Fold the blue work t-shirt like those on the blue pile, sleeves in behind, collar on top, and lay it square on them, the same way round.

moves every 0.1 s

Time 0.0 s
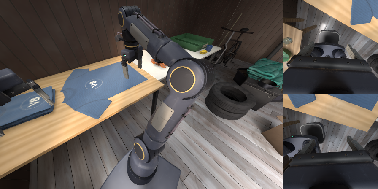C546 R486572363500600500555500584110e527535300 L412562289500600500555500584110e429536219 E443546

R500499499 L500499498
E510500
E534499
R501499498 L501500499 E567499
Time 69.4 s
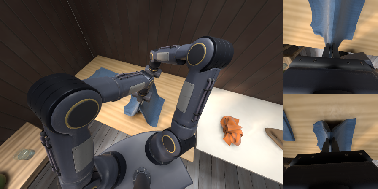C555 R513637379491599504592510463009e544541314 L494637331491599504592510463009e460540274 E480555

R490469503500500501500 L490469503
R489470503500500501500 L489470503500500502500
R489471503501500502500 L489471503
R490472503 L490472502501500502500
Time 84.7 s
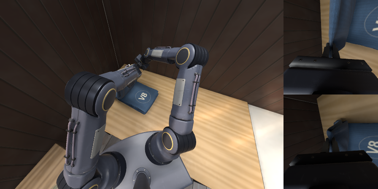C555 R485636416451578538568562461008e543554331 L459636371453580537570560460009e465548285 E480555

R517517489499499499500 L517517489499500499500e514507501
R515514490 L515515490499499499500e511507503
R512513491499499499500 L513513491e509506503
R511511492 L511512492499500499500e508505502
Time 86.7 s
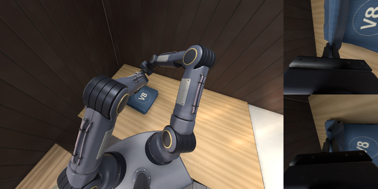C555 R494646411451580536569560460008e551556331 L468646366454582535571557459009e473552286 E480555

R503501497 L503501497
R507503495 L507504494
R510505493 L510506493
R511508492 L511507492500499500500
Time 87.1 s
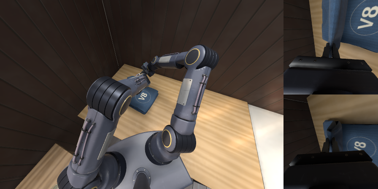C555 R497648409451580536569560460008e553556330 L471648364454582534571557459009e475553285 E480555

R512510491499500500500 L513510491
R514511490499499500500 L514512491499500499500
R515513490 L515514490
R516516490499500500500 L516515489
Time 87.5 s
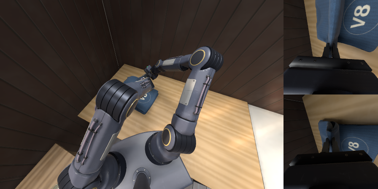C555 R503654406451580535570560460008e558557330 L478654361454582533572557459009e479556285 E480555

R516518489499500500500 L516517489
R517519489499499500500 L516519489499499500500
R516520490 L516520490
R516521489 L517522489499500499500
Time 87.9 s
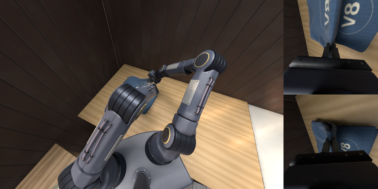C555 R511663401451580533570559460008e564561330 L485663356454583532572556459009e485561285 E480555

R516521489499500500500 L516522489499500499500
R515521490 L515521490
R515521491499499499500 L515521490499500499500
R515520490 L514520490
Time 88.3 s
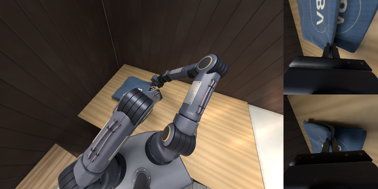C555 R518673397451581531571558460008e571567331 L492673352455584531573555458009e491567286 E480555

R513517491499499500500 L513517491
R513516491 L513516492499499500500
R512513492499500500500 L512513492
R511511493 L511512492499500499500
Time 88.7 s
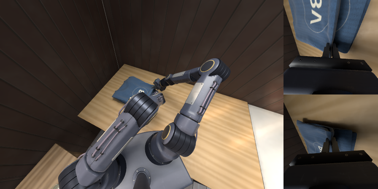C555 R523680394450581530571558459008e576572331 L498679349454584529573554458009e495573286 E480555

R509509493 L510509493
R509507493499499500500 L508507494
R508505494 L507505494
R507504495 L507504494499499500500
